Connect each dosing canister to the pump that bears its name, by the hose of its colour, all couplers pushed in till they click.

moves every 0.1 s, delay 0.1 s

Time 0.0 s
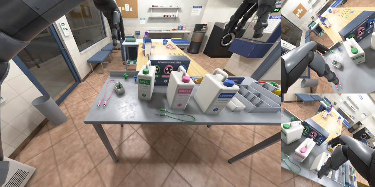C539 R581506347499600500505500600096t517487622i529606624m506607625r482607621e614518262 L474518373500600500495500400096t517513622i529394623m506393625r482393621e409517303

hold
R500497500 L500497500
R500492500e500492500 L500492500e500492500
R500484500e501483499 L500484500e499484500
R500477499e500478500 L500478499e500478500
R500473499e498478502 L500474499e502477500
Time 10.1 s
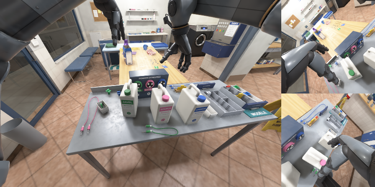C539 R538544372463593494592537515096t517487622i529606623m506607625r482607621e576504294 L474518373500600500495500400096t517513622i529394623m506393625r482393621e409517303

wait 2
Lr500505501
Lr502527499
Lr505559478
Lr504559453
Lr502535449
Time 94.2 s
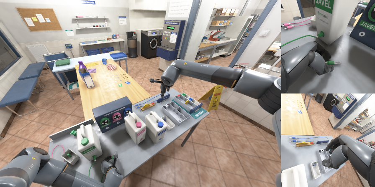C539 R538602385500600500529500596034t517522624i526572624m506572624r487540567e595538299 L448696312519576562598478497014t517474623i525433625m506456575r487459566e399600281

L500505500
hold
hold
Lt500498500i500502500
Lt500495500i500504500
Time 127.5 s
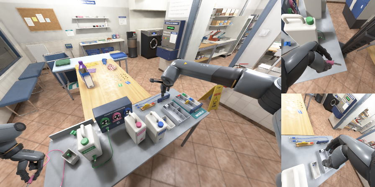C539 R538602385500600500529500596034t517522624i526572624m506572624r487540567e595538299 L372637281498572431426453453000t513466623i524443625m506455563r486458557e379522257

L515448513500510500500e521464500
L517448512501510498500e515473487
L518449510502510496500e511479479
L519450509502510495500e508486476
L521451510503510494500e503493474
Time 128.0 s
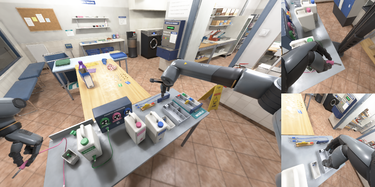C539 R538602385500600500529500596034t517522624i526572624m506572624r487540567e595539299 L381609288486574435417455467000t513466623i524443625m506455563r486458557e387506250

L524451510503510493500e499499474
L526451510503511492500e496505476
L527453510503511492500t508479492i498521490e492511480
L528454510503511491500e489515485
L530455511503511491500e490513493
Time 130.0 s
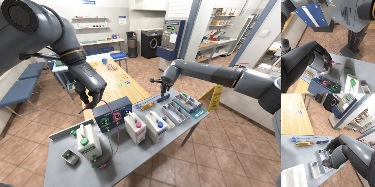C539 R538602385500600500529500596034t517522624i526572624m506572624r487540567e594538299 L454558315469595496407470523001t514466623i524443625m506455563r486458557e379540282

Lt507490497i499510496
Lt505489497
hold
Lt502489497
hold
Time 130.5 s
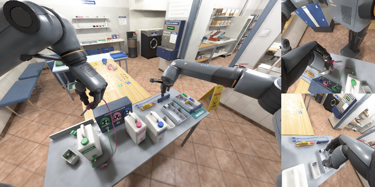C539 R538602385500600500529500596034t517522624i526572624m506572624r487540567e595538299 L454558316469595496407471523003t518467624i524442625m506455563r486457556e380540282

hold
hold
hold
Lt501489497
hold
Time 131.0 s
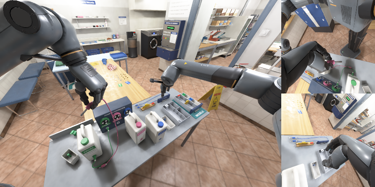C539 R538602385500600500529500596034t517522624i526572624m506572624r487540567e595538299 L454558316469595496407471523003t518468624i524442625m506455563r486457556e380540282

hold
hold
hold
hold
hold
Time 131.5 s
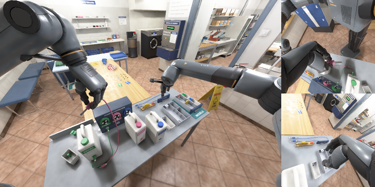C539 R538602385500600500529500596034t517522624i526572624m506572624r487540567e595538299 L454558316469595496407471523003t517467624i524442625m506455563r486457556e380540282

hold
hold
hold
hold
hold
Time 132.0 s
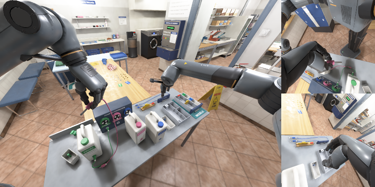C539 R538602385500600500529500596034t517522624i526572624m506572624r487540567e595538299 L454558316469595496407471523003t517467624i524442625m506455563r486457556e380540282

hold
hold
hold
Lt501489497
hold
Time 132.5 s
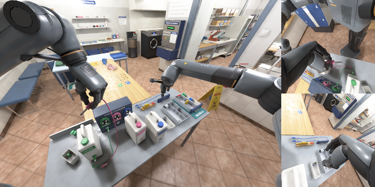C539 R538602385500600500529500596034t517522624i526572624m506572624r487540567e595538299 L454558316469595496407471523003t517467624i524442625m506455563r486457556e380540282

L506499498501501500500
L518498495501502500500t503488496i499511496
L531498491500504499500
L541500489500507499500t503488497
L546506491501510500500e527503536
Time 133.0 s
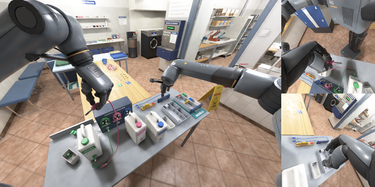C539 R538602385500600500529500596034t517522624i526572624m506572624r487540567e595538300 L461558314470595498408471526002t515467623i524442625m506455563r486457556e384541288

L548514493501513501500
L537525499501516502500t504486496i499514495
L518539508501518504500t504483495i499516494
L499547515502517506500t504481493i499518492
L485546518503515506500t504479492i498520491
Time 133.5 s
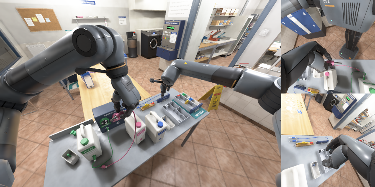C539 R538602385500600500529500596034t517522624i526572624m506572624r487540567e594538299 L480571313465593509422466552002t515467624i524442625m506455563r486457556e399549306

L476544519504514505500t505477491i498522489
L473543518504513505500t506477491i498523489
L473542517505512505500e486512487
L474542517506512504500t508477491e487511486
L475543516506513503500e487512485
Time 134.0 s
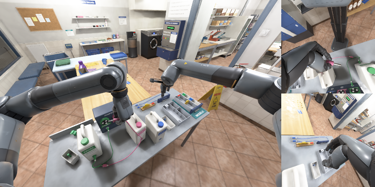C539 R538602385500600500529500596034t517522624i526572624m506572624r487540567e595538299 L469593323460589523439455565000t512465623i524443625m506455563r486457556e395557302

L476544516506514503500e487512485
L478546515507515502500e490512486
L482548514508516501500
L486549515509518501500
L491549516509519502500t509477492
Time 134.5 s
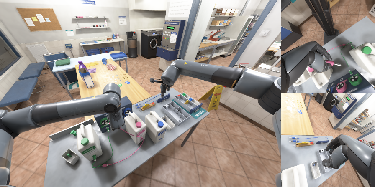C539 R538602385500600500529500596034t517522624i526572624m506572624r487540567e595538299 L457619333465583544460445573000t512465623i524443625m506455563r486457556e388564294

L495549518510519503500
L498549520512519503500
L500549522513520502500
L501549523514520502500
L501548524514520502500t510477491i498523489
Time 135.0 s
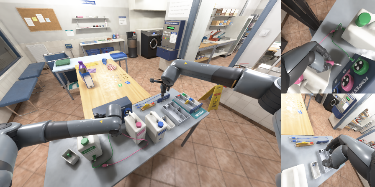C539 R538602385500600500529500596034t517522624i526572624m506572624r487540567e595538299 L455648346485569571493428569000t513465623i524443625m506455563r486457556e389577290

L501547525515520502500
L501547526515519501500
L501548526514518499500
L501544524512516499500
L500539520510513499500
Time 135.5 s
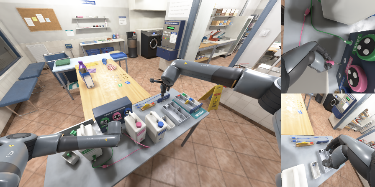C539 R538602385500600500529500596034t517522624i526572624m506572624r487540567e595538299 L456674360511548587516413546001t515466624i524443625m506455563r486457556e394589288

L499531515508509498500
L498523510505505499500
L498514506502503499500
L500505503
L500501501t508479492i498520491
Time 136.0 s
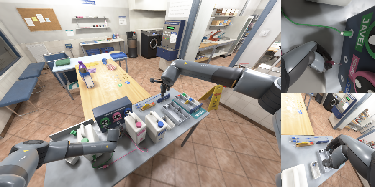C539 R538602385500600500529500596034t517522624i526572624m506572624r487540567e595538299 L456686366524539589520409535001t515466624i524443625m506455563r486457556e398594287

Lt508486496i499514495
Lt507489497i499511496
hold
Lt503488496
hold
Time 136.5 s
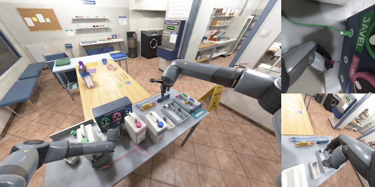C539 R538602385500600500529500596034t517522624i526572624m506572624r487540567e595538299 L456687366524539589520409535002t519467624i524442625m506455563r486457556e398595287

hold
hold
L496501501500499500500
L493501502499499500500
L493501503t501488496
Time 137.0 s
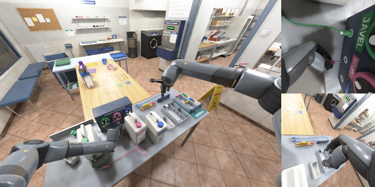C539 R538602385500600500529500596034t517522624i526572624m506572624r487540567e595538299 L456687366523539589520409535002t518467624i524442625m506455563r486457556e398595287

L494500504
hold
L499500501
hold
hold
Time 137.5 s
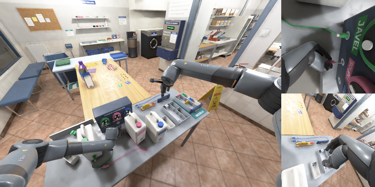C539 R538602385500600500529500596034t517522624i526572624m506572624r487540567e595538299 L453687368523540589519409536002t517466623i524442625m506455563r486457556e398594287

hold
hold
hold
L500499500498498498500
L500499501496497497500
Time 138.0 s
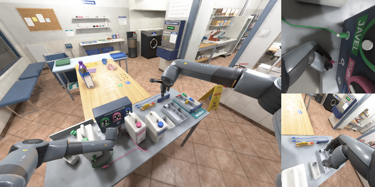C539 R538602385500600500529500596034t517522624i526572624m506572624r487540567e595538299 L453687368523540589519409537002t517466623i524442625m506455563r486457556e398593287

L500499501495497497500
L500499500495497497500
hold
Lt502489497
hold
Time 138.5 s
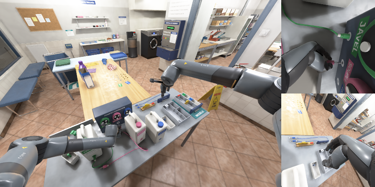C539 R538602385500600500529500596034t517522624i526572624m506572624r487540567e595538299 L453687368521545587513411544002t517466623i524442625m506455563r486457556e398591289

hold
L500500500500499500500
L500501501
L498501503
L497500504
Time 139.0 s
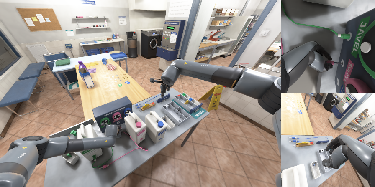C539 R538602385500600500529500596034t517522624i526572624m506572624r487540567e595538299 L453687368520545587513411544002t516467623i524442625m506455563r486457556e398592289

L497499504
L497499503
L497500503
L498500504
L499499503
